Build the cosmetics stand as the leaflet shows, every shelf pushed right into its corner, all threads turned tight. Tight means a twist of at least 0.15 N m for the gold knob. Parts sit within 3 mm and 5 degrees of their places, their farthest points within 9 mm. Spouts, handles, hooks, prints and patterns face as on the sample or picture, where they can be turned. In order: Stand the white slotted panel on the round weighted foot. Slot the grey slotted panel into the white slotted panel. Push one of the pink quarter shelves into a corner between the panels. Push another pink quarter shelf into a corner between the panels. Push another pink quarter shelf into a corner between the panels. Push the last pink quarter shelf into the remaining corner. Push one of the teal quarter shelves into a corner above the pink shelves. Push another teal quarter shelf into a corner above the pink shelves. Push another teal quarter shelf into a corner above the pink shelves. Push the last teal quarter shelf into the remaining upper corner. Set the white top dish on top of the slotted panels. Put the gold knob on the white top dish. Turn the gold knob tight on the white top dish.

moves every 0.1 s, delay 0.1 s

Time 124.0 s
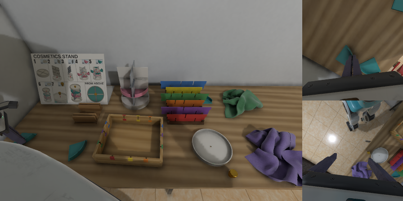C544 R595566250500600500455500589128e630527190 L350645329500600500567500426004e375526281

L500489500500503500500
L504479502500505500500
L511471506500508500500
L522469512500512499500
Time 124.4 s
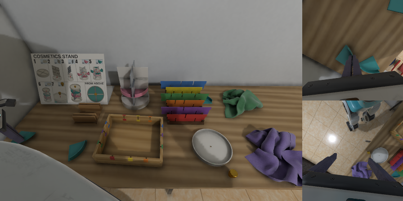C544 R595566250500600500455500589128e630527190 L351640330500600500564500423004e376523279

L533472517500515499500
L539478520500516500500
L542483522500517500500
L544486522499517499500
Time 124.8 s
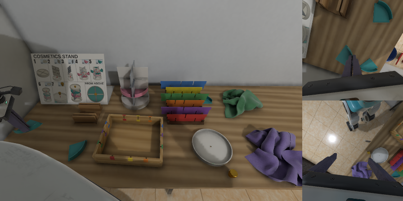C544 R594566250500600500455500589128e630527190 L364628337499600500546501411004e377516277

L545488523499517499500
L545488523500517500500
L545488522501517500500
L544488522500517499500
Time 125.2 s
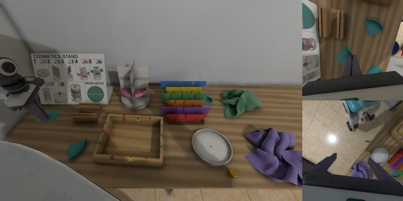C544 R594566250500600500455500589128e630527190 L384622347499600499520500402004e377519281

L544489523500517499500
L544489523500517500500
L544488522500517500500
L544488523500516499500
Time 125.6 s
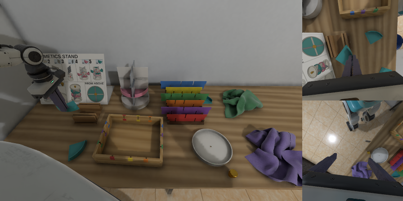C544 R595566250500600500455500589128e630527190 L406616358499600500491500400004e379535291

L544488523500516499500
L544489523501517500500
L544488523501517501500
L545488522500517500500
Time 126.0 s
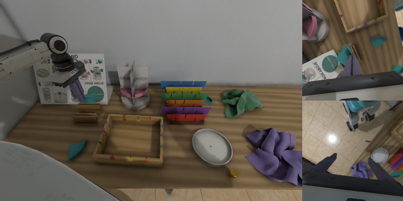C544 R595566250500600500455500589128e630527190 L423611366501600500469500405004e387553301

L546488522500517500500e541515533
L545489522500517500500e538500530
L543488522501517500500e536493527
L538489520501515500500e532490522
